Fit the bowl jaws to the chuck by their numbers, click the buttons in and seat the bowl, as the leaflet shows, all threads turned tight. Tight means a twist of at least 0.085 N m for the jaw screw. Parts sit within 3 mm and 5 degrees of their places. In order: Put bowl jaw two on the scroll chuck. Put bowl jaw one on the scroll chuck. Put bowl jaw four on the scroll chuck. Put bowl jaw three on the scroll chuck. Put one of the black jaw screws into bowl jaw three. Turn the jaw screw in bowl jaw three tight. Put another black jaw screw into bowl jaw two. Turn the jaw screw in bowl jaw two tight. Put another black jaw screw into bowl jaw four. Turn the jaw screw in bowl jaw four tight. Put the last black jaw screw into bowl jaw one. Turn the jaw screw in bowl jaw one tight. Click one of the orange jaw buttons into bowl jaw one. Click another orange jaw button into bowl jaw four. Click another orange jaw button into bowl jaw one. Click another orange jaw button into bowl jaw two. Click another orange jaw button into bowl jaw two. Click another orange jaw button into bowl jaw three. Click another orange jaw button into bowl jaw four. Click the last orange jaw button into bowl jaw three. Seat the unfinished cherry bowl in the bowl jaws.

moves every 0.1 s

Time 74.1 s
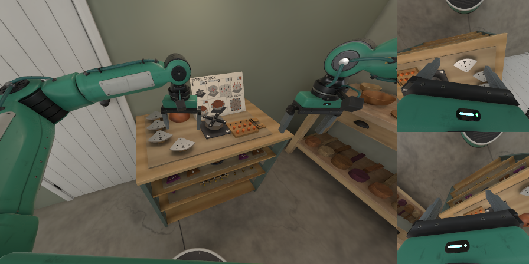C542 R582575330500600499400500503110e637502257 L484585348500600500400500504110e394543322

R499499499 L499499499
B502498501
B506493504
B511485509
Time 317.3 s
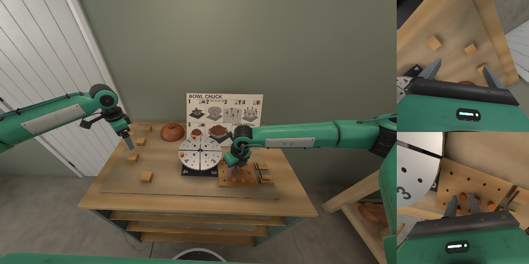C542 R539642335500600500589500546028e623558307 L418608353500600500431500572104e351560286

R501504499
hold
hold
R500499499500500500471
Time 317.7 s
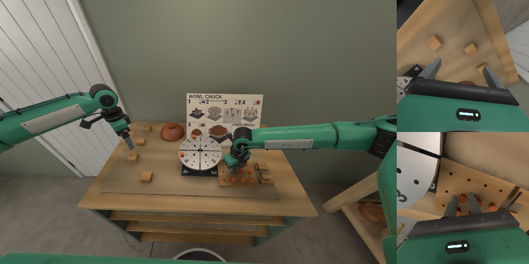C542 R539643335500600500589500546028e623559307 L418608353500600500431500572104e351560287

hold
hold
R501500499
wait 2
R501494498
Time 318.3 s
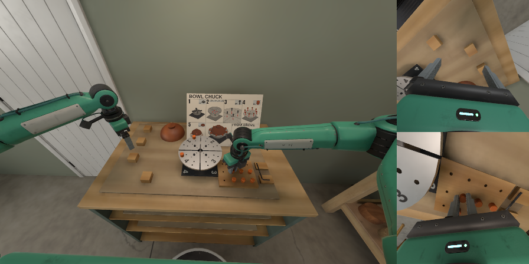C542 R539643335500600500589500546017e623559307 L418608353500600500431500572104e351560286

R501488498
R500478499
R499468500e501483498
R495457502e497476500
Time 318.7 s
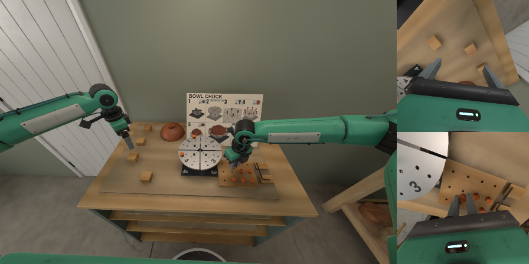C542 R539632336500600500589500546016e624553306 L418608353500600500431500572104e351560286

R488452505
R473459512
R459473518
R450485523
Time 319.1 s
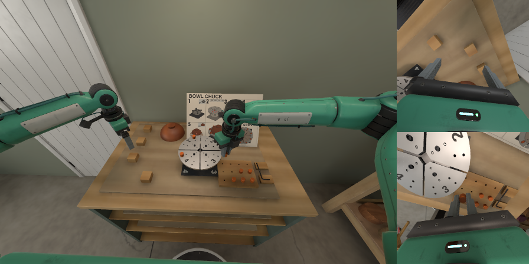C542 R525617342500600499589500546016e615545312 L418608353500600500431500572104e351560287

R447492525
R447497524
R448499523e446502522
R449500523e446502518
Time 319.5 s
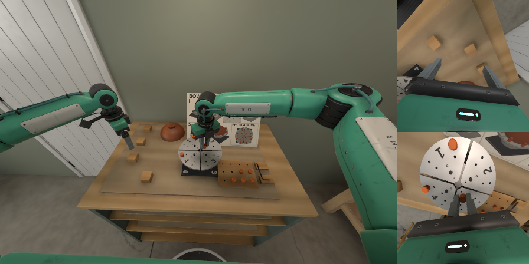C542 R502616353501600499589500546017e592546323 L418608353500600500431500572104e352560286

R450500524
R451500524
R456500521
R470504514
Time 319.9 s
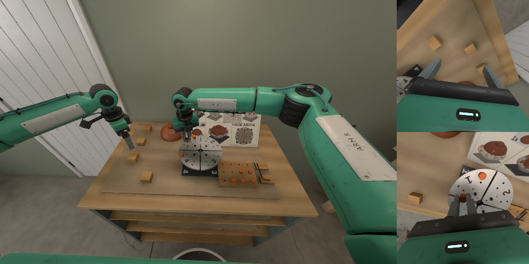C542 R482616362501600499589500546016e570548327 L418608353500600500431500572104e352560286

R485508508
R496507503
R500502500
hold
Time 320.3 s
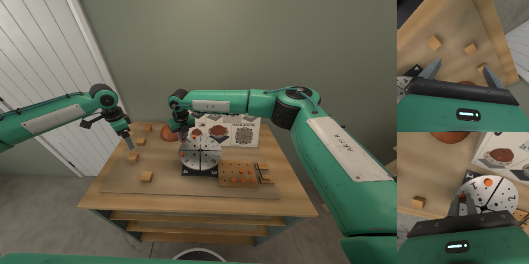C542 R479619364500600500589500546016e565550328 L418608353500600500431500572104e352560286

hold
hold
hold
R502499499
R503499499
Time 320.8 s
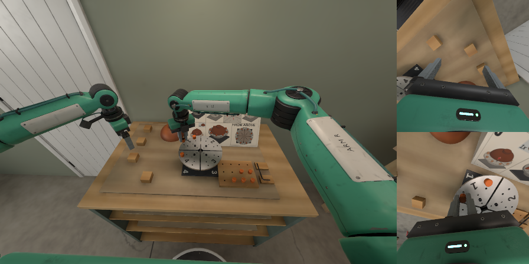C542 R479619364500600500589500546016e565550328 L418608353500600500431500572104e352560286

hold
hold
hold
R500505499
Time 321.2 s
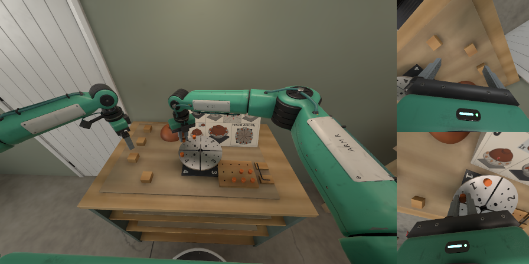C542 R480619364500600500589500546016e565550328 L418608353500600500431500572104e352560286

R500511499
R501512499
R501509499
R501508499
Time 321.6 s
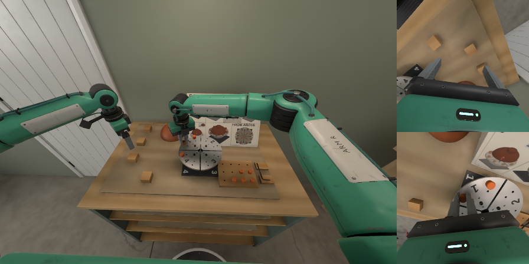C542 R479624364500600500589500546016e564552328 L418608353500600500431500572104e352560286

R501508498
R501510499
R501513499
R501512499
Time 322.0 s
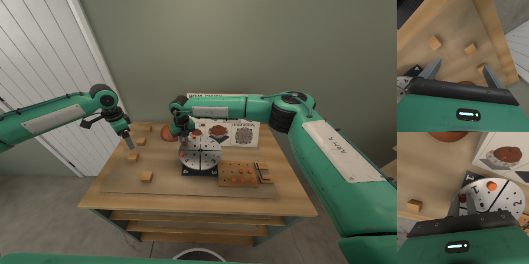C542 R479626365500600501589500546017e564554329 L418608353500600500431500572104e352560287

hold
hold
R501504498
R501499498
R501498498
